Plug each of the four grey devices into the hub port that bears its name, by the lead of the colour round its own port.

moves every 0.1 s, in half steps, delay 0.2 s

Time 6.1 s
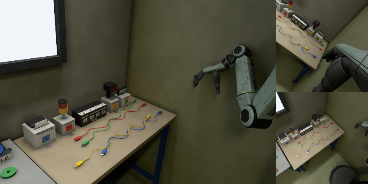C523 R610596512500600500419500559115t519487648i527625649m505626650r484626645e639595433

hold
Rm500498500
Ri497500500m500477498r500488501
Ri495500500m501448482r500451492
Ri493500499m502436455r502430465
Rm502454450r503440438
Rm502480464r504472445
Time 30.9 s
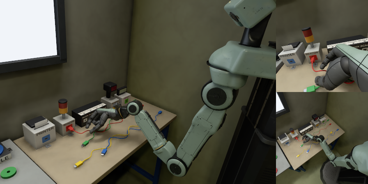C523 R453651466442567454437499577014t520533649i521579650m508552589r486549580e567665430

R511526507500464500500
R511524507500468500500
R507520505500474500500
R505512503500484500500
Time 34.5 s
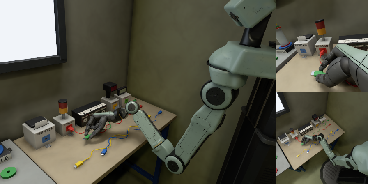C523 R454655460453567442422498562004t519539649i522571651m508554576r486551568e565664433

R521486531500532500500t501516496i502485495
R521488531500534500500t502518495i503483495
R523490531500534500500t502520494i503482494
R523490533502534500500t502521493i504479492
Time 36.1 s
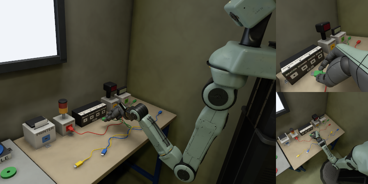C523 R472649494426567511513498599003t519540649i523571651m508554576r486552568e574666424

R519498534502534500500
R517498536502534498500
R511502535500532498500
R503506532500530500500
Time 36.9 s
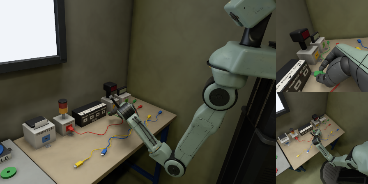C523 R476651510439566544557498582004t519540649i521571651m508554576r486552567e562664428

R483510510
R494502503
hold
hold
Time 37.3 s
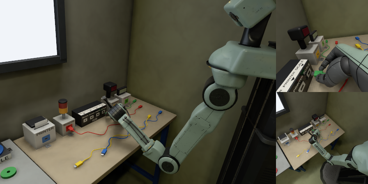C523 R471654514444566549564498577004t519540649i521571651m508554575r486552567e555662431

R498500502498506502500
R495500505495512505500
R492498503493512505500
R492498503495510505500
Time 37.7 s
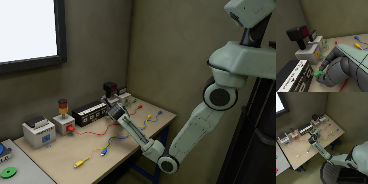C523 R471654514444566550567500574004t519540649i521571651m508554575r486552567e555662431

R496498503496506503500
hold
R500500500
hold
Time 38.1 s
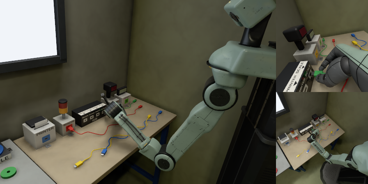C523 R470653515446566551571504570004t519540649i521571651m508554575r486552567e550660433

hold
R498500500
R494498503
R495498505
R497500505
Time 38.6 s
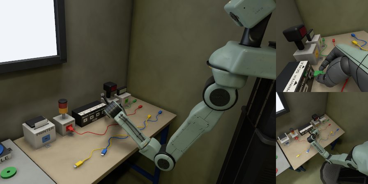C523 R470654515446566551571504570004t519540649i521571651m508554575r486552567e550660433

R496502503
R496502503
R494502503
R493502505t501512497i502487496m500500501
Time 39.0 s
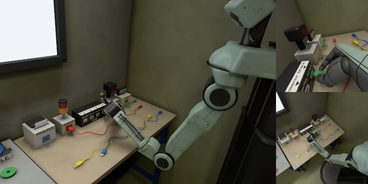C523 R469654515446566551571504570004t519540649i521572651m508554575r486552567e549660433

R493502505t502514496i503485495
R493502505498498500500t503516495i503483494
Rt503518495i503481493
R495500505500500500500t503519494i503479492
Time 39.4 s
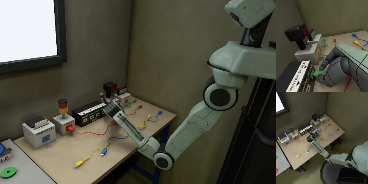C523 R468654516446567551571504570003t518540649i521571651m508554576r486552567e549659433

R494502503t504520494
hold
hold
R496498503494502501500t504523492i504476491r500500501
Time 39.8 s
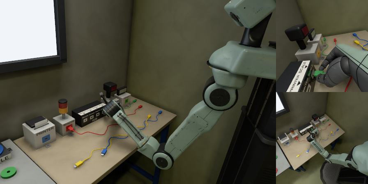C523 R468654516445567551571505570003t518540649i521571651m508554576r486552567e548659434

R494498503490506501500t505528490i505472488
R493500505i505471488
R491502505498502500500
R487502506
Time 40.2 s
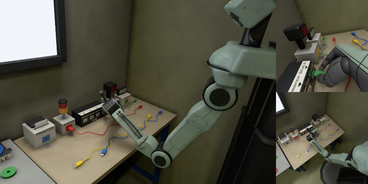C523 R468654516446569549573508568002t518541649i523571651m508554576r486552568e546658435

R483504507
R479504507
R475506510
R471508510
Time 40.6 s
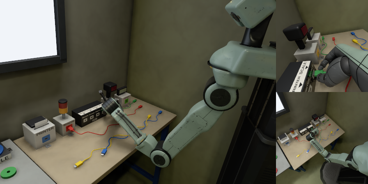C523 R467654516447569550574508567001t517542648i524572651m508554576r486552568e545657435

R469510510
R471510512
R475508512t505519493i501477491
R481506511t502506499i500491498
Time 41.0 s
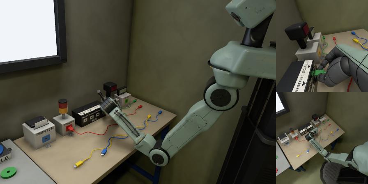C523 R466654517447569550574508567001t516544648i524573652m508554576r486552568e543657436

R489506508t501499500i501499500
R497504507t502498501i501499500
R503502504t502498500i501499499
Rt501499500i500500499
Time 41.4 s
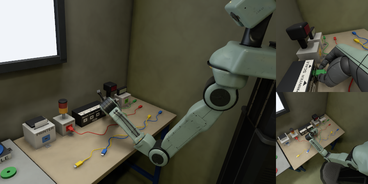C523 R465654517447569550573508567002t515543648i524575652m508554576r486552568e543657436

R502500500t501497500i500502500
Rt503493500i499506499m500499504r500499503
Rt504490500i497506499m500500507r500498507
Rt503494500i497504499m500500507r500497508
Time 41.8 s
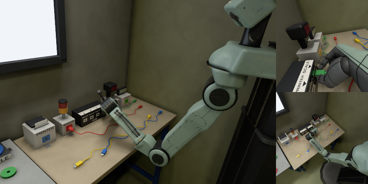C523 R465654518446569549573508568006t516539648i524576651m508554576r486551568e544657436

Rt501498500i498500499m500500507r500498507
Ri499499500m500499506r500499505
Rm500499505
Rm500500502r500500502
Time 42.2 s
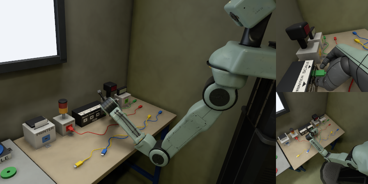C523 R465654518446569549573508568015t519532648i521580650m508553585r487548577e544657436

R502496500m500500502
R513480492
R526462484500498498500
R537462489500492488500
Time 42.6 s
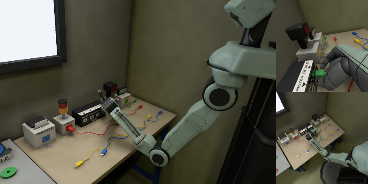C523 R466653517447569549573508568014t519532648i521580650m508552589r487548579e544657436

R544472500503484477500
R548484509504480473500
R546492514504480471500
R544496514504478469500
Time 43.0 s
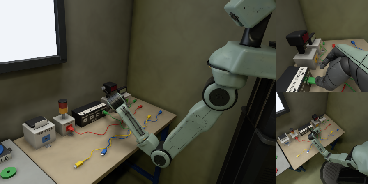C523 R475646516451574546567499574014t519532648i521580650m508552590r487548580e546658436

R542496514506478469500
R542496514506480471500
R542496514504478471500
R537496519504478469500
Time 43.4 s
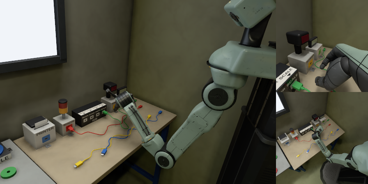C523 R485645519462583541552483584014t519532648i521580650m508552590r487548580e552660436

R531498522506480469500
R526500525506478471500
R522502529504478471500
R519500532504480469500
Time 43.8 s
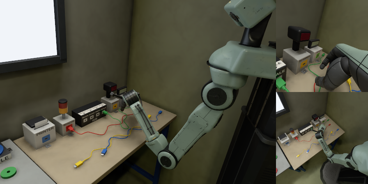C523 R494645523476589538531470590014t519532648i521580650m508552590r487548580e556661437

R515502534504478469500
R513504535506478471500
R513504535506478471500
R513502533504478471500
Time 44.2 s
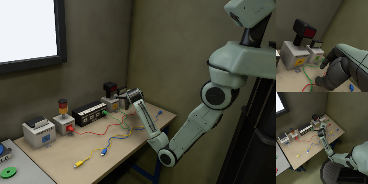C523 R498646530491592538507463593014t519532648i521580650m508552590r487548580e557661440

R513502535504478471500
R513504535506480471500
R513504533506478471500
R515504532504478471500
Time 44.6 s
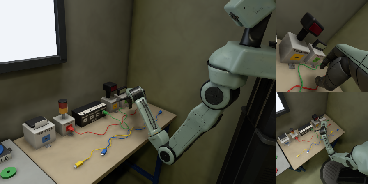C523 R502646538505591540483461590014t519532648i521580650m508552590r487548580e557660443

R515506532504478471500
R515506532506478471500
R517506532506478469500
R518508530504478469500
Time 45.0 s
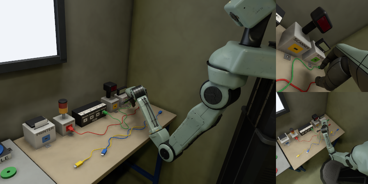C523 R506647546519587545459465584014t519532648i521580650m508552590r487548580e558659446

R520510529504478471500
R522514527504480471500
R524516525504478471500
R524516525504478471500
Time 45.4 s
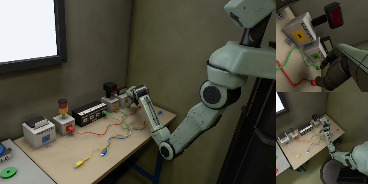C523 R510649553530580552438475574014t519532648i521580650m508552590r487548580e559659449

R526516525506478471500
R521514521505482475500
R516510516503486481500
R509506509501492490500
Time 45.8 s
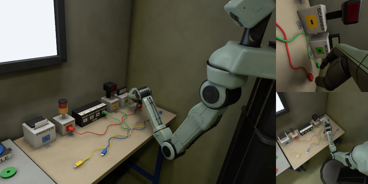C523 R516652559538570561422489562014t519532648i521580650m508552590r487548580e562659449

hold
hold
R503520504
R507540509502498500500
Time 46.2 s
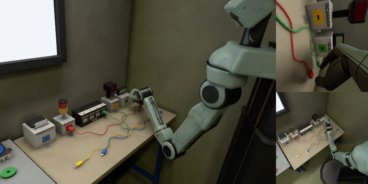C523 R518653561539567563419493558014t519532648i521580650m508552590r487548580e563659450

R510542511
R510532511i500497500
R505520507t500504501i500494500
Ri500494500
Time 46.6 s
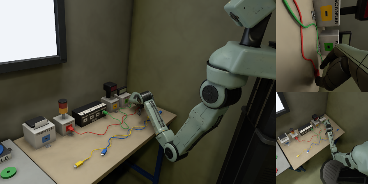C523 R519661563539566564418493557014t519532648i521580650m508552590r487548580e565661448

R500504500t501505500i500494500
Rt502507500i501494500
Rt502507500i501494500
Rt502502500i500497500
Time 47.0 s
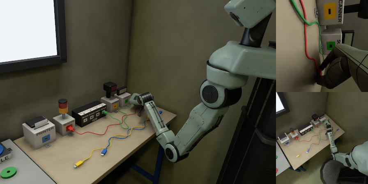C523 R520662563539566564418493557007t517536649i521573651m508552590r487548580e566661447

R500500500t502507497i501492497m500500499r500500499
R500496500t503514495i502485494m500499496r500500496
R500486500t503517495i503484494
R500478500t502511497i501491497m500500496r500500496
